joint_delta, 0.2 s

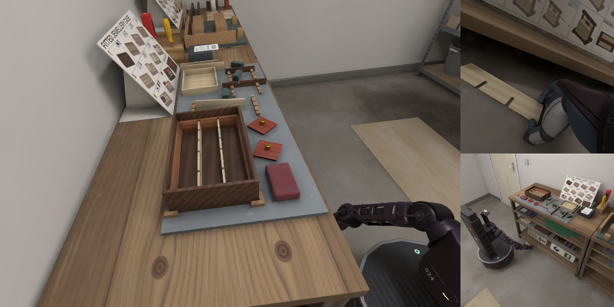R joints 23 39 -69 53 -17 -11 117, 455 -289 0, 10 27 -96, 94 -35 0, 21, tips 14 16 91, 14 61 92, 5 38 54, -9 35 49, -18 35 44. Torso joints 93. Base. Camera 718 175 1319, -5 -73 -68, -99 14 -7

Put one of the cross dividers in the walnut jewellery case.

R498538453574532413471496t499501499i500496499m500499501r500500501l500500501 B500500500
